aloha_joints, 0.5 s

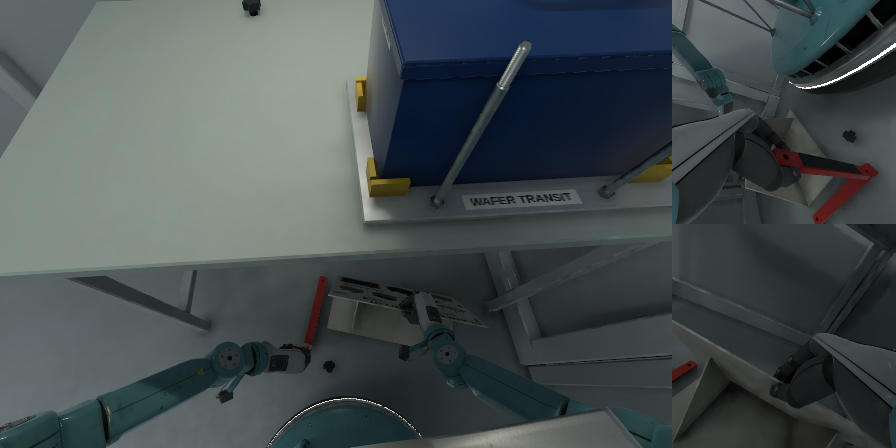R joints 16 25 -47 68 105 31 -38, 423 -218 251, 26 24 -94, 93 -33 17, 0, tips 15 37 124, 22 49 125, 3 53 124. L joints 38 28 -79 69 -74 14 49, 358 78 250, 37 -17 -91, 34 94 -4, 12, tips 15 -27 124, 16 -64 125, 7 -45 62. Torso joints 24. Base. Head -8 62. Camera 280 -9 1046, 47 -6 -88, -14 -99 0
[0.668, 0.497, -1.379, 1.202, -1.288, 0.244, 0.848, 0.13, 0.015, -0.027, 0.124, 0.016, -0.064, 0.125, 0.007, -0.045, 0.062, 0.271, 0.440, -0.816, 1.182, 1.824, 0.545, -0.662, 0.00, 0.015, 0.037, 0.124, 0.022, 0.049, 0.125, 0.003, 0.053, 0.124, 0.024, 0.000, 0.000, 0.000, -0.138, 1.082]

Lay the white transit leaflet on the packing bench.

[0.649, 0.481, -1.344, 1.168, -1.267, 0.266, 0.795, 0.00, 0.016, -0.045, 0.119, 0.017, -0.049, 0.120, 0.007, -0.045, 0.062, 0.264, 0.440, -0.817, 1.187, 1.841, 0.536, -0.682, 0.00, 0.019, 0.066, 0.111, 0.019, 0.031, 0.116, 0.005, 0.044, 0.120, 0.023, 0.000, 0.000, 0.000, -0.135, 1.082]
